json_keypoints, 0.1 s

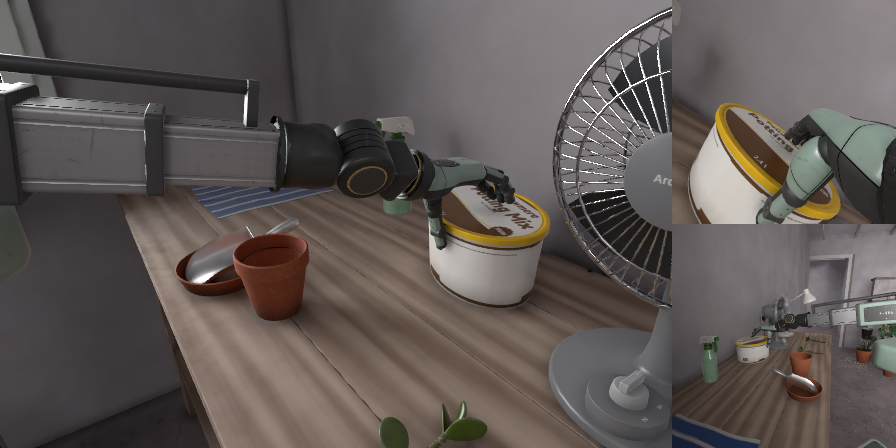R 671 450 117, 34 31 -89, 66 60 46, 96, tips 16 -8 124, 21 106 124, 4 106 125, -12 107 121. Camera 644 -182 390, -25 88 -41, 97 24 -6
{"arm": {"points": [630.1, 413.8, 223.6, 632.6, 415.8, 90.3, 709.1, 485.1, 143.3], "thumb": [16.3, -8.4, 124.0], "index": [20.9, 105.8, 124.2], "middle": [3.7, 106.4, 125.2], "ring": [-12.3, 107.0, 121.3]}}

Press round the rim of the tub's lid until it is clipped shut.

{"arm": {"points": [614.3, 396.8, 238.7, 615.3, 397.6, 105.6, 691.8, 466.7, 156.3], "thumb": [15.8, -4.0, 124.7], "index": [21.6, 105.9, 124.0], "middle": [3.6, 106.5, 125.1], "ring": [-12.3, 107.2, 121.3]}}
